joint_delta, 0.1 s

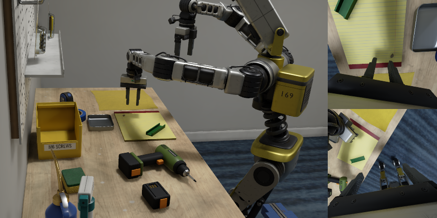R joints 124 3 -94 74 -57 98 -108, 401 46 298, 0 0 -100, 0 -100 0, 110. L joints 95 26 -101 65 -82 84 -23, 563 175 74, 0 0 -100, 88 48 0, 32. Torso joints 418. Camera -341 1554 685, 44 -82 -36, -86 -50 8

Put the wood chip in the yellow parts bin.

R500499500499500500499500 L481487500451495490418497
